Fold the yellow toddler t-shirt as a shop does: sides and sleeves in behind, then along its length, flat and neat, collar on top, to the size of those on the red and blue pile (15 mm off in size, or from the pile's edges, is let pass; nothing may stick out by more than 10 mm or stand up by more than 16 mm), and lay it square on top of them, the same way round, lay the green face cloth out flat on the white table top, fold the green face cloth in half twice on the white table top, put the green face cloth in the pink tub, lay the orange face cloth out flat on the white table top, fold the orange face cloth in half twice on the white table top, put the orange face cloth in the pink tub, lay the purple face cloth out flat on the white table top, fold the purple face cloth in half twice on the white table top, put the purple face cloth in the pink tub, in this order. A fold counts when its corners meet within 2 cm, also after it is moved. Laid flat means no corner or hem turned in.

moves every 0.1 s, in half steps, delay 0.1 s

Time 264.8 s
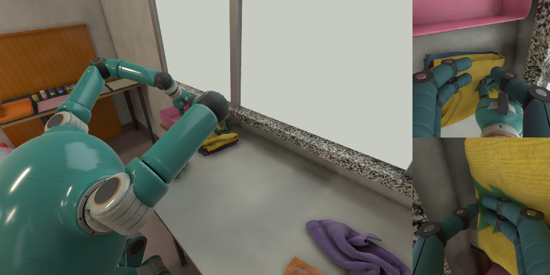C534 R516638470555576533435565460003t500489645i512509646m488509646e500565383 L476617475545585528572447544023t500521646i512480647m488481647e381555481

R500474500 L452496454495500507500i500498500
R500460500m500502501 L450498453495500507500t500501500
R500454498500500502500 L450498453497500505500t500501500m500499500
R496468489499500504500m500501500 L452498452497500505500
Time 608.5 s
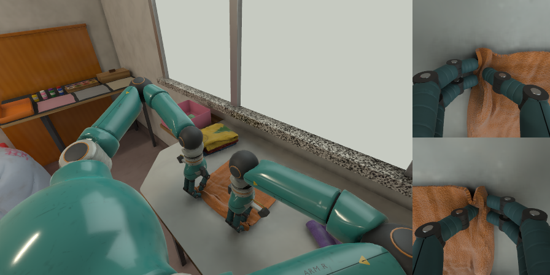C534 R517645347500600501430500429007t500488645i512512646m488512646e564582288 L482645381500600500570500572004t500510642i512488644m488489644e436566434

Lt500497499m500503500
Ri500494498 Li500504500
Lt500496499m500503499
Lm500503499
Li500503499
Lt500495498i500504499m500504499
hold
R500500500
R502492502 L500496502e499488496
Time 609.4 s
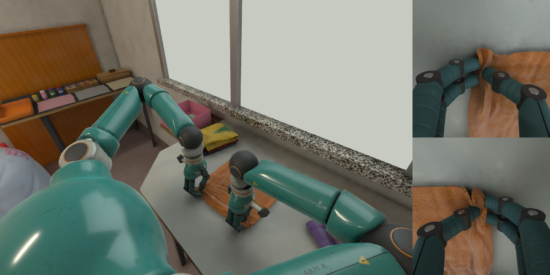C534 R517645346500600501430500429002t500491644i512510646m488510646e564582288 L482645381500600500570500572002t500509643i512490645m488490645e436566434

R502484502 L502488502e494486499
R504480503 L504480503
R504478503 L504478503m500504499
R505476505 L505476505
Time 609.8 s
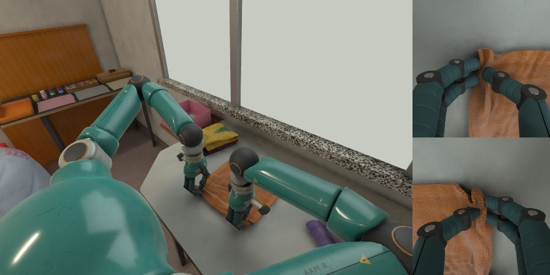C534 R517642347500600500430500429002t500491644i512510646m488509646e563580287 L483643381500600500570500572001t500509643i512490645m488491645e435564434

R507476505 L507474507
R509474508 L507474507
R509474508 L509474508t500494498
R512474511 L512474511
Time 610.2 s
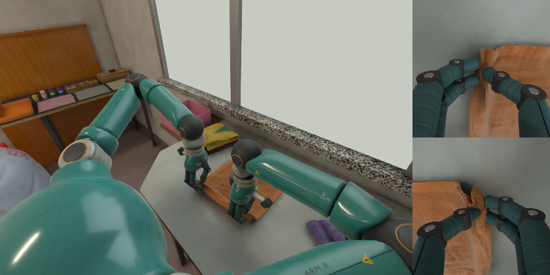C534 R518637348500600501430500429002t500491644i512510646m488509646e563578287 L484637382500600500570500572001t500509643i512490645m488491645e433562434

R516472513 L516472513
R517472516 L517472516i500505498
R521476518 L521474518m500505498
R520480520 L522480521
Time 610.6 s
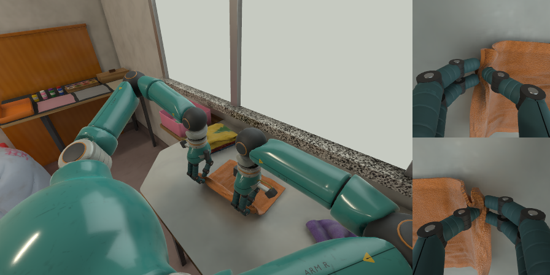C534 R522631351500600500430500429002t500491644i512510646m488509646e563575288 L487631385500600500570500572001t500509644i512490645m488491645e432560433

R522482521 L522482521
R524484521 L522484521
R526484522502500500500 L524486521e505492495
R528486524 L528488524
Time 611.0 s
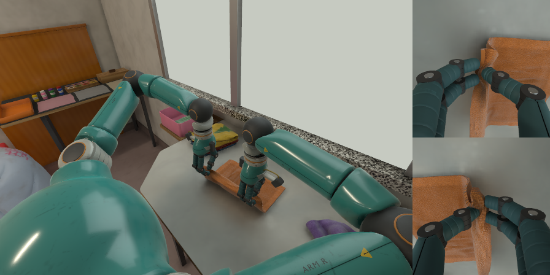C534 R526627356500600500430500429002t500491644i512510646m488509646e562574289 L492627390500600500570500572001t500509644i512490645m488491645e432559433

R528490524 L528490524
R526494524 L526494524
R526498524e496494511 L526496524
R524504521 L526504522
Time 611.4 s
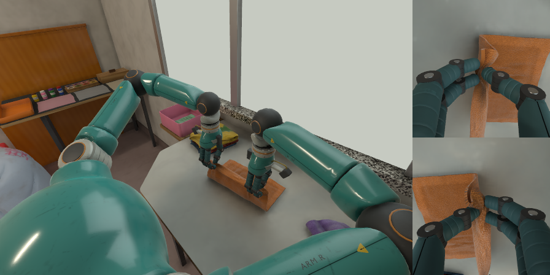C534 R532625361500600501430500429002t500491644i512510646m488509646e561574291 L498625395500600500570500572001t500509644i512490645m488491645e434559432

R522510521 L525512519
R523516519 L521516518
R519518518 L519518518
R517518516 L517516516
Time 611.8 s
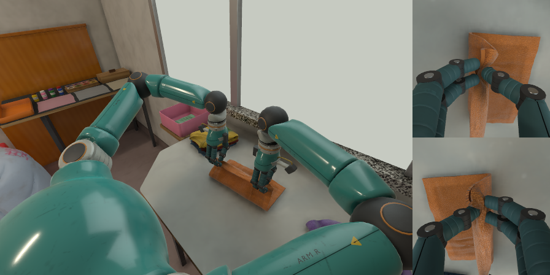C534 R537626365500600501430500429002t500491644i512510646m488509646e561574294 L503627400500600500570500572001t500509644i512490645m488491645e437561432

R516518513 L515518515
R514518511 L514518513
R512518511 L512518511
R510516510 L509516508
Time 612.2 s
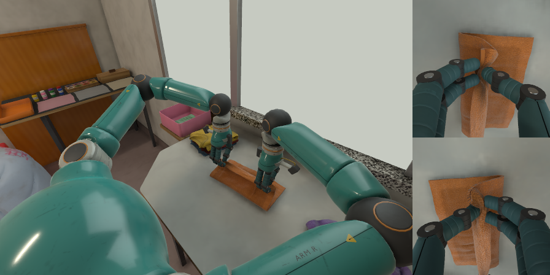C534 R541630369500600501430500429002t500491644i512510646m488509646e561577296 L506631403500600500570500572001t500509644i512490645m488491645e439564432

R507514507 L507514507
R503508505 L505508505
hold
hold
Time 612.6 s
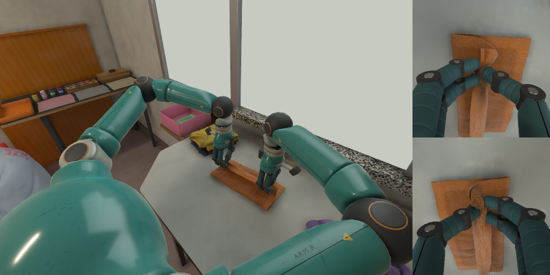C534 R542633370500600501430500429002t500491644i512510646m488509646e561578297 L508634405500600500570500572001t500509644i512490645m488491645e440565432

hold
R504500503 L504500503
R509500508 L509500508
R510502510 L510502510e505496497
R512502511 L512502513
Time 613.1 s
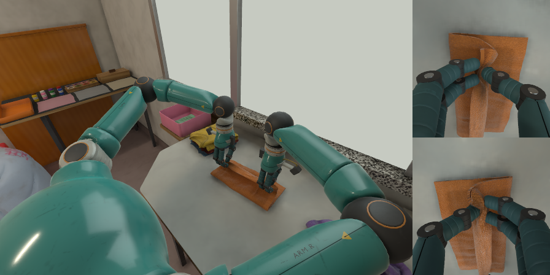C534 R544633371500600501430500429002t500491644i512510646m488509646e561579297 L509634406500600500570500572001t500509644i512490645m488491645e441566432

R512502513 L514502513
R514502513 L512504513
R512502511 L510502510
R509502508 L508500510
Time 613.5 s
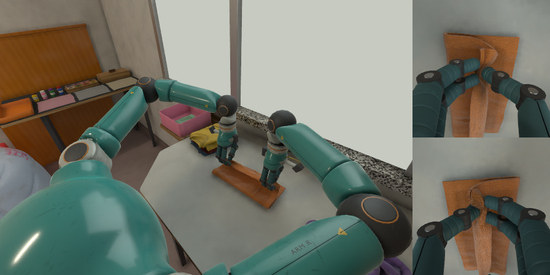C534 R546634374500600501430500429002t500491644i512510646m488509646e560579299 L512634408500600500570500572001t500509644i512490645m488491645e442566432

L505500505
R502500502
hold
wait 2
R495494495 L495496495
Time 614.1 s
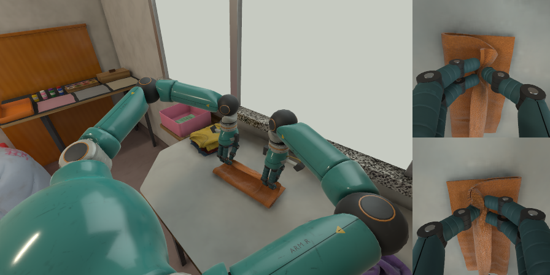C534 R547634375500600501430500429002t500491644i512510646m488509646e560579300 L513634409500600500570500572001t500509644i512490645m488491645e443566432

R492488490 L488490489
R488484487 L485484485
R485482485 L483482482
R483482484 L479482482
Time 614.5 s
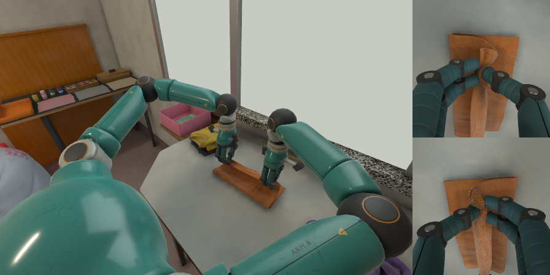C534 R545632373500600501430500429002t500491644i512510646m488509646e560578299 L511632407500600500570500572001t500509644i512490645m488491645e441565432

R481480482 L478482479
R479482482 L480480480
R480484480 L479480482
R482486480 L477484481
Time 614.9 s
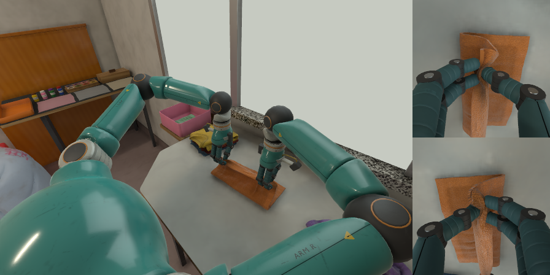C534 R541628369500600501430501429002t500491644i512510646m488509646e560576296 L506628403500600500570499572001t500509644i512490645m488491645e439562432

R481488482 L480488480
R483492484 L483492482
R486496487 L484494487
R491498492 L491498492
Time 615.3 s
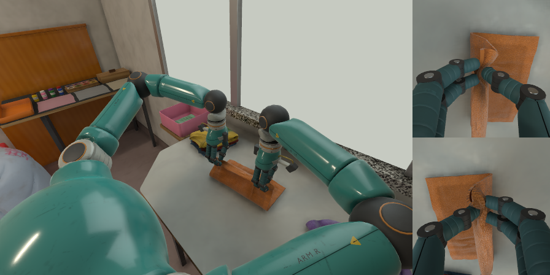C534 R537625365500600501430501429002t500491644i512510646m488509646e561574294 L502626399500600500570499572001t500509644i512490645m488491645e436561432

L496500497
hold
hold
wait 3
R505504503 L505504503
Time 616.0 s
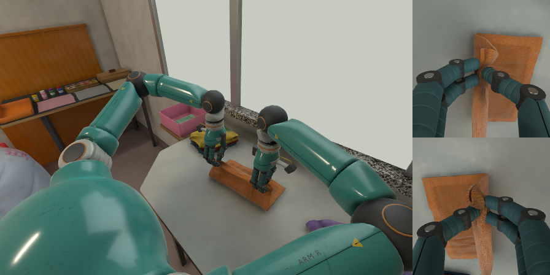C534 R536625364500600501430500429002t500491644i512510646m488509646e561574293 L501625398500600500570500572001t500509644i512490645m488491645e436560432

R509506508 L509506506
R512510511 L510510510
R514512513 L512512513
R514514513 L514514513e509502498
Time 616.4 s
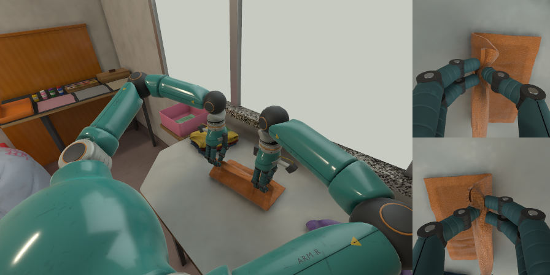C534 R538626366500600501430500429002t500491644i512510646m488509646e561575294 L502626399500600500570500572001t500509644i512490645m488491645e436561432

R516516513 L514516511
R514518513 L514518511
R514520513 L512522513
R514520513 L512520513
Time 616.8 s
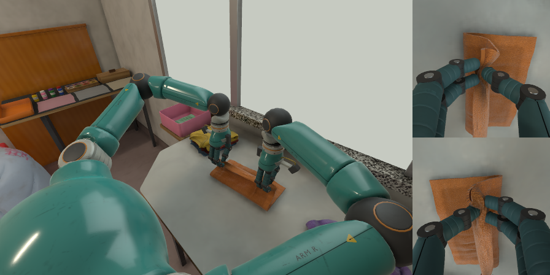C534 R541630369500600501430500429002t500491644i512510646m488509646e561577296 L505630402500600500570500572001t500509644i512490645m488491645e438563432

R514518513 L514516513
R514512513 L514512513
R514508513 L514508513
R512504513 L512504513
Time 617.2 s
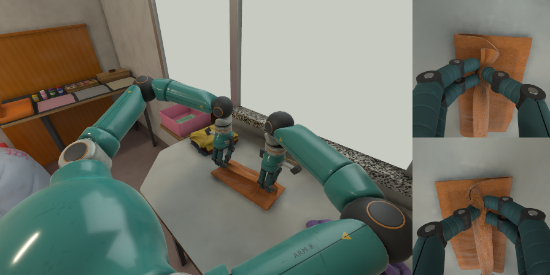C534 R544633372500600501430500429002t500491644i512510646m488509646e560579298 L508634405500600500570500572001t500509644i512490645m488491645e440565432

R510502510 L510502510
R507500505
L502500502
hold
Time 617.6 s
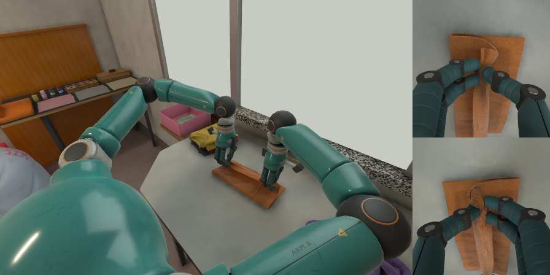C534 R546634374500600501430500429002t500491644i512510646m488509646e560580299 L510634407500600500570500572001t500509644i512490645m488491645e441566432

hold
R502504502 L502504500
R505508505 L502510502
R507512507 L504514503
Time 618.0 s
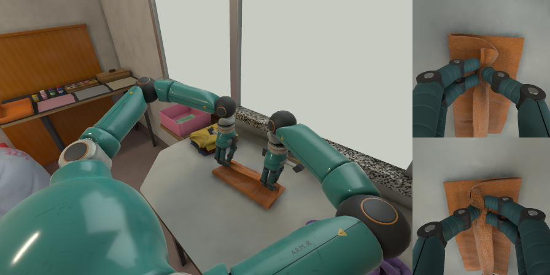C534 R546635374500600501430500429002t500491644i512510646m488509646e560580300 L510635407500600500570500572001t500509644i512490645m488491645e441566432

R507512507 L503516505
R507514507 L505516505
R507516507 L505516505
R507518505 L505516505
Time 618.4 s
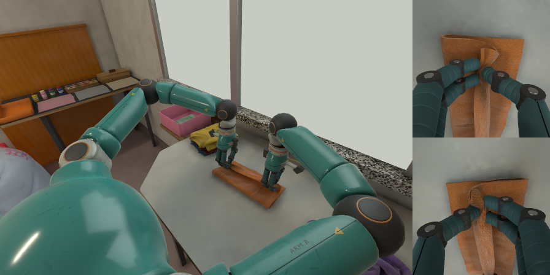C534 R548637376500600501430500429002t500491644i512510646m488509646e560581301 L511638408500600500570500572001t500509644i512490645m488491645e442568432

R507518505 L505516505
R503514505 L505514505
R502512502 L503510505
R504506503t500504498i500497499m500497499 L504504503t500497499i500503499m500502499
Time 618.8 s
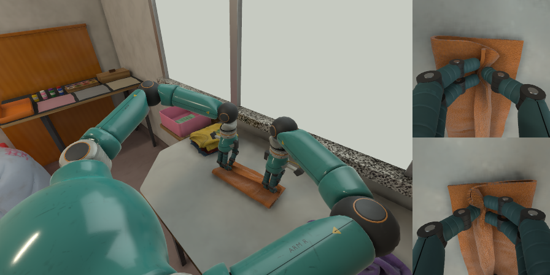C534 R549641377500600501430500429002t500491644i512510646m488509646e559583302 L512642409500600500570500572001t500509644i512490645m488491645e443569432

R505502505t500497500i500502500m500502500 L505502503t500504501i500497501m500497501
R505500505t500492501i500506501m500507501 L505500505t500509502i500493501m500493501
R505500505i500506501m500506501 L505500505m500493501
Rt500491501i500509501m500508501 L505500505t500510501i500491500m500492500
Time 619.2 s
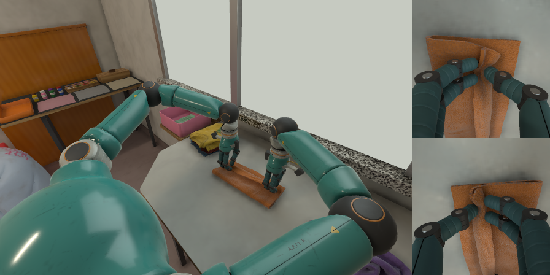C534 R550642378500600501430500429010t500486645i512513646m488513646e559584303 L513642410500600500570500572010t500514645i512486646m488487646e444570432

R504500503t500495500i500505500m500505500 L503500505t500505500i500496500m500495500
R505500505t500494500i500506500m500507500 L504500503t500506500i500494500m500494500
R505500505t500497500m500504500 L505500503m500495500
R505500505t500495500i500506500m500506500 L505500505t500505500i500494500m500494500
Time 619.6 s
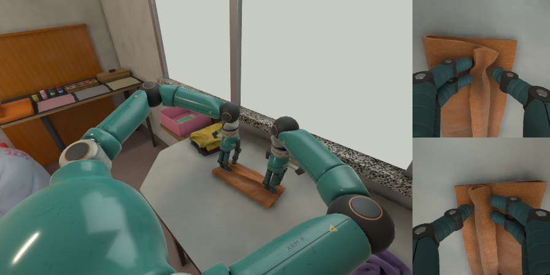C534 R551641379500600501430500429024t500478645i512520647m488520647e559584303 L514642411500600500570500572025t500522645i512480646m488480646e444570432

R505500505 L503500505
R503500505t500494500i500506500m500506500 L503500505t500505500i500495500m500494500
R503500505t500496500i500504500m500504500 L505500505t500504500i500496500
R505500505t500494500i500506500m500506500 L505500505t500506500i500495500m500494500
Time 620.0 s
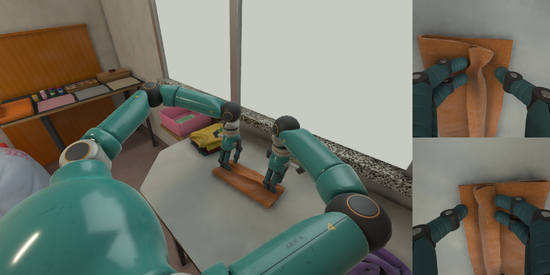C534 R552641380500600501430500429036t500473645i512526647m488526647e558584304 L515642412500600500570500572036t500527645i512474646m488474646e445571432

R505500505t500496500i500504500m500504500 L505500503t500504500m500496500
R505500503t500494500i500506500m500506500 L505500503t500506500i500494500m500495500
R505500503t500496500i500504500m500504500 L503500505t500504500i500496500
R505500505t500494500i500506500m500506500 L503500505t500505500i500494500m500494500
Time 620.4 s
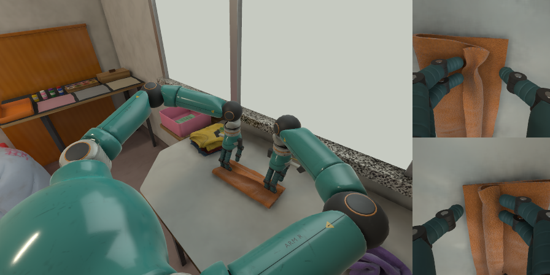C534 R553641381500600501430500429047t500467645i512531647m488531647e558584305 L516642413500600500570500572047t500533645i512469646m488469646e446571432

R503500505t500496500i500504500m500504500 L505500505m500496500
R503500505t500494500i500506500m500506500 L505500505t500506500i500494500m500494500
R505500505 L503500505
L502500502t500503500
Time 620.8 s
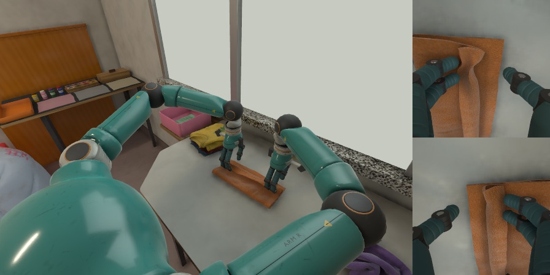C534 R554641382500600501430500429058t500462645i512537647m488537647e558584306 L517642414500600500570500572058t500538645i512463646m488463646e446571431

hold
hold
R502502502t500501500 L504500503i500501500
R503504505i500499500m500499500 L505502505t500499500m500501500
R507506505t500504500i500497500m500497500 L507502505
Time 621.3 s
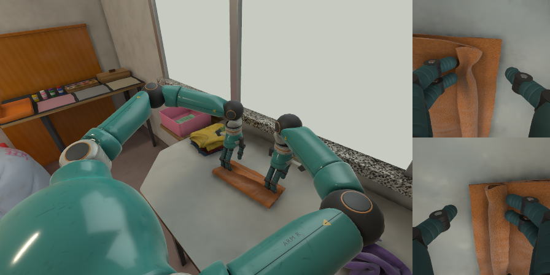C534 R554642382500600501430500429062t500460645i512539647m488539647e557584307 L518642414500600500570500572061t500540645i512461646m488461646e446571431

R509504506t500501500i500499500m500499500 L509502508
R509502508t500504500i500497500m500497500 L509500508t500496500i500503500m500503500
R508500510t500501500i500499500m500499500 L508500510t500499500i500501500m500501500
R510498510t500500501 L510500510t500496500i500503500m500503500
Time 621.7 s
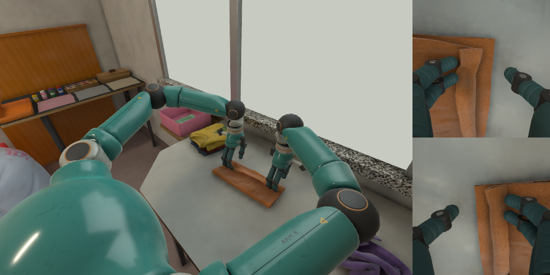C534 R556642384500600500430500429057t500463645i512537647m488537647e557585308 L519642416500600500570500572058t500538646i512463646m488463646e447572431

R510500510t500499500i500499500 L510500510t500499500i500501500m500501500
R510500510 L510500510e507498495
R512500511t500501500 L510500510t500499500e505494495
R510500512t500505499i500497499m500497499 L512500511t500499500i500501500m500501500
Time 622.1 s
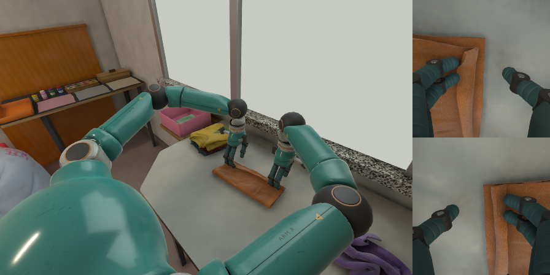C534 R558642386500600500430500429057t500463645i512536647m488537647e555585310 L521642418500600500570500572055t500536646i512464646m488464646e449572430

R510500512t500502500i500498500m500498500 L512500511i500501500m500501500
R510500510t500503500i500497500m500497500 L510500510t500496500i500503500m500503500
R511498508t500500501i500499500 L509498508t500499500i500502500
R508498510m500499500 L509498508t500496500i500503500m500503500
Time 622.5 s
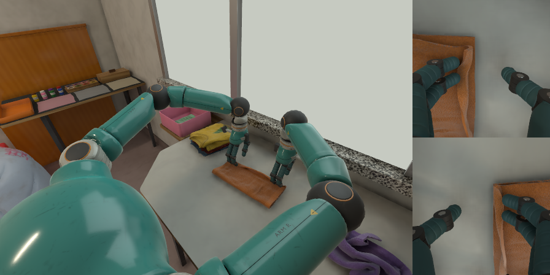C534 R560642388500600500430500429051t500466645i512534646m488534647e554585313 L524642421500600500570500572051t500534646i512465646m488465647e451572429

R508498510t500501500 L509498508t500499500i500501500m500501500
R507500507t500500499 L507498507t500501500
R505498505t500501499 L505498505t500501500i500501500m500501500
R505492505i500499500m500499500 L505492505
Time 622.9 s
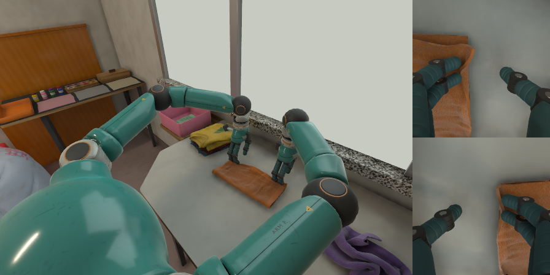C534 R562642390500600500430500429050t500466645i512533646m488534647e553585315 L525642422500600500570500572049t500533646i512467647m488467647e452573428

R505486505i500500501 L505486505t500499500
R504480503t500504500i500497500m500497500 L503480505
R502476500t500501500i500499500m500498500 L502478502
R500476500t500503500i500497500m500497500 L500474500i500501500m500501500
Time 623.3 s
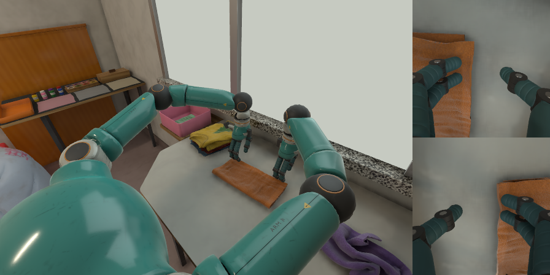C534 R563638391500600500430500429047t500468645i512532647m488532647e552584316 L526638423500600500570500572048t500533646i512467647m488467647e453572428

R498476498t500500501i500499500m500499500 L496474497t500499500
R495474495t500499500 L495476495
R493476493 L493478493i500501500
R491482492t500499500 L491480492
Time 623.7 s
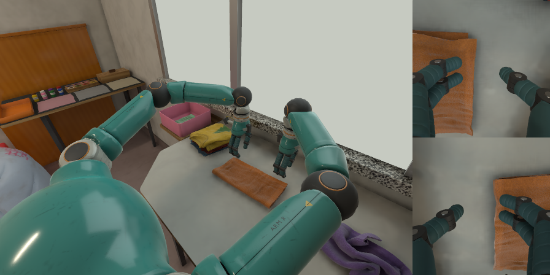C534 R562633390500600500430500429046t500468645i512531647m488531647e552581316 L526633423500600500570500572047t500532646i512468647m488468647e452569428

R491486492 L491484492
R495490495
hold
L500500500
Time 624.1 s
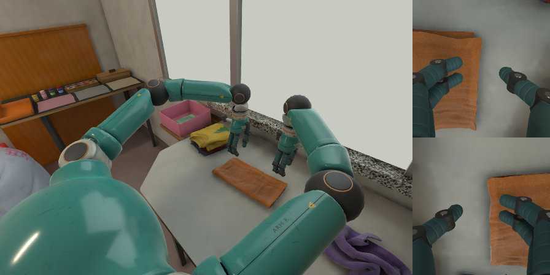C534 R561630389500600500430500429046t500467645i512531647m488531647e553579314 L524630421500600500570499572046t500532646i512469647m488468647e450568428

hold
hold
R501498494502500500500 L498500500498506500500
R502496490504500503500 L495500497498514500500m500501500
R503496486504500503500 L493502496500520500500
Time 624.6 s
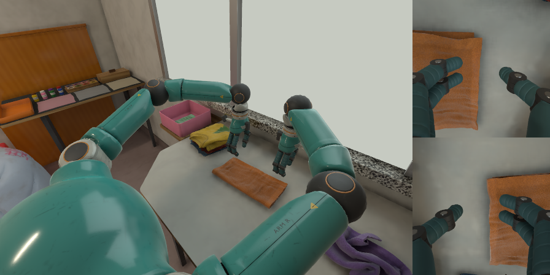C534 R561630388500600501430501429046t500467645i512531647m488531647e553579314 L524630421500600500572500570046t500532646i512469647m488468647e450568428

R503496484504500501500 L493502496500522498500
R503494484504500501500 L492502498500522498500
R504492482504500503500 L490502498500524500500
R504492480505498503500 L489502496498528500500
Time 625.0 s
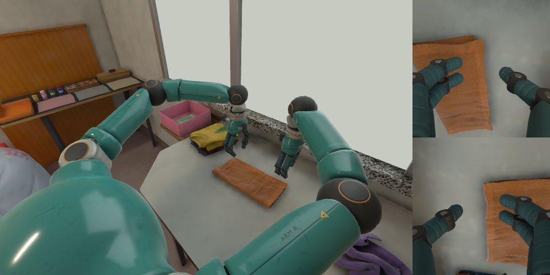C534 R562629385498600504430502429046t500467645i512531647m488531647e556579309 L522631421501600500582499557046t500532646i512469647m488469647e448568429

R504492480505500503500i500501500m500501500e513492466 L489504494498530500500
R502492480505500503500 L491504496500530498500
R504490478505500503500 L490504498500530498500
R505492476505500503500 L489506496498532500500
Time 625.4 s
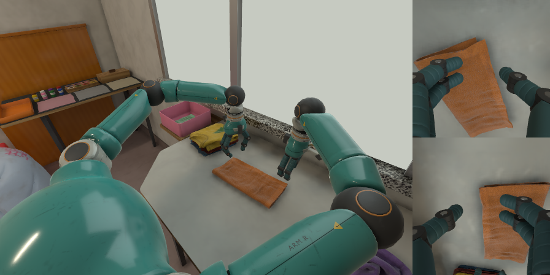C534 R562627381496600509430503428047t500467645i512531647m488531647e559578302 L520631419502600499593499537046t500532646i512469647m488469647e446569431

R505492476505500503500 L489506496498532500500
R505492476505500503500 L489504496500534498500
R505490476505498503500 L491504496500534498500i500501500e491500504
R505490476507498504500 L491506496500534498500e491500504
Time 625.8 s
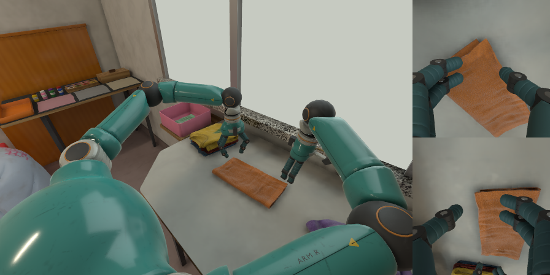C534 R563625376494599513430505429047t500467645i512532647m488531647e561578295 L518632418503600498599498512046t500532646i512469647m488469647e443570432

R505490474507500504500t500499500m500501500 L491506496498534498500e493502505
R505490474505500503500 L491508496498534498500
R505492476505500503500 L491508496500532498500
R505492476505500503500 L490508498500532498500
